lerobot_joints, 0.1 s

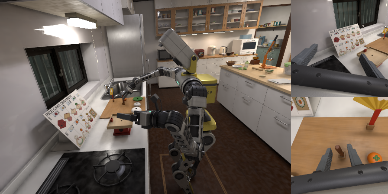R joints 80 67 -92 90 -99 33 6, 590 -342 91, 67 25 -70, 34 -94 0, 39. L joints 10 34 54 119 -89 83 -48, 399 413 316, 88 -46 -7, -45 -81 -37, 110. Torso joints 415. Base. Camera 285 965 622, 6 -92 -38, -100 -3 -7
{"right_j1.pos": 80.1, "right_j2.pos": 66.9, "right_j3.pos": -92.3, "right_j4.pos": 90.1, "right_j5.pos": -98.7, "right_j6.pos": 33.0, "right_j7.pos": 6.4, "right_grip.pos": 36, "left_j1.pos": 10.2, "left_j2.pos": 34.2, "left_j3.pos": 54.1, "left_j4.pos": 119.0, "left_j5.pos": -88.6, "left_j6.pos": 83.3, "left_j7.pos": -48.2, "left_grip.pos": 100, "t1.pos": 414.7, "forward.pos": 0.0, "left.pos": 0.0, "turn_left.pos": 0.0}

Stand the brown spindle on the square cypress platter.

{"right_j1.pos": 79.9, "right_j2.pos": 66.0, "right_j3.pos": -92.3, "right_j4.pos": 89.2, "right_j5.pos": -98.9, "right_j6.pos": 32.7, "right_j7.pos": 6.6, "right_grip.pos": 36, "left_j1.pos": 10.2, "left_j2.pos": 34.2, "left_j3.pos": 54.1, "left_j4.pos": 119.0, "left_j5.pos": -88.6, "left_j6.pos": 83.3, "left_j7.pos": -48.3, "left_grip.pos": 100, "t1.pos": 414.7, "forward.pos": 0.0, "left.pos": 0.0, "turn_left.pos": 0.0}
